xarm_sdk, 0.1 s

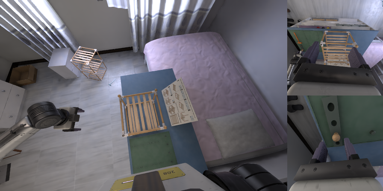R -215 -208 84, 0 0 -100, 100 1 0, 50. L 337 322 544, 1 -5 -100, 99 -14 1, 84. Base. Camera 215 -10 1064, 36 -6 -93, -17 -98 0
right.set_servo_cartesian([-214.9, -207.7, 84.0, -179.8, -0.2, 90.7])
right.set_gripper_position(452)
left.set_servo_cartesian([337.1, 321.6, 543.5, 179.3, 2.6, 81.8])
left.set_gripper_position(763)
base.move(0.0, 0.0, 0.0)

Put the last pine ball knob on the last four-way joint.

right.set_servo_cartesian([-214.4, -207.2, 79.5, -179.8, -0.2, 90.7])
left.set_servo_cartesian([337.0, 321.7, 543.4, 179.3, 2.6, 81.8])
